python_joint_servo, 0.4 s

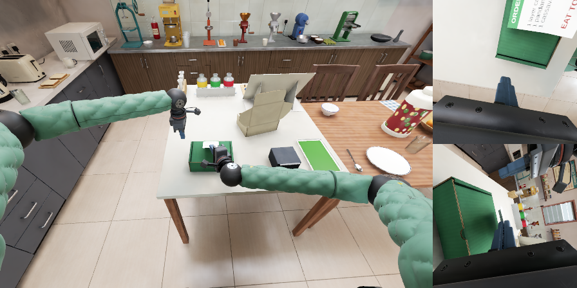R joints 48 40 -84 121 -23 -61 -1, 711 -4 148, 91 34 -24, 26 -1 96, 0. L joints 78 39 -92 98 79 -82 -30, 794 140 149, 0 0 -100, -100 2 0, 0. Torso joints 783. Base. Head -2 45. Camera 146 -3 744, 70 -3 -71, -4 -100 0
right.servo_j([0.834, 0.695, -1.459, 2.118, -0.409, -1.056, -0.012])
right.gripper.move(0.000)
left.servo_j([1.361, 0.672, -1.600, 1.710, 1.375, -1.433, -0.532])
left.gripper.move(0.000)
torso.move(0.783)
base.move(0.000, 0.000, 0.000)
head.move(-0.037, 0.782)

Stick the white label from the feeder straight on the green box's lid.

right.servo_j([0.820, 0.692, -1.461, 2.101, -0.430, -1.044, -0.001])
left.servo_j([1.356, 0.628, -1.600, 1.696, 1.368, -1.436, -0.502])
base.move(0.000, 0.000, -0.001)
head.move(-0.040, 0.781)
